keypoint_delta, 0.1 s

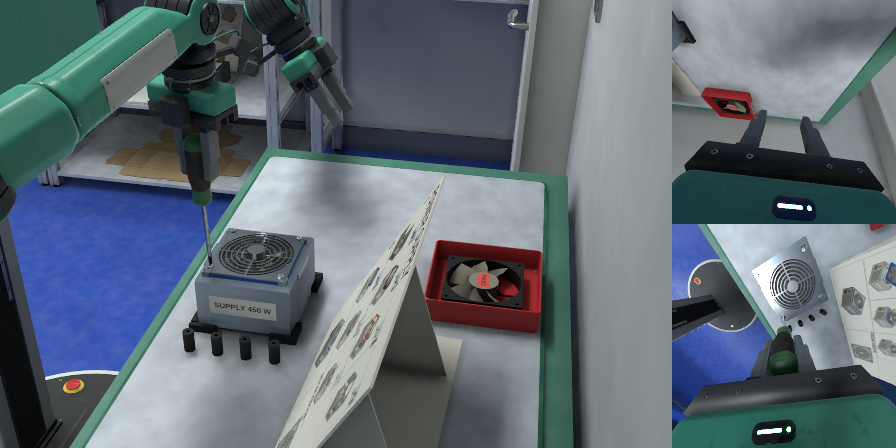R -185 527 1026, 1 100 0, 86 -1 -51, 29. L 6 593 1362, 55 82 -17, 30 0 95, 50. Base. Camera 795, 0 52 86, 100 0 0

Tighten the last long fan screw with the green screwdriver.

R500500499523499476478500524 L500500500 B500500500
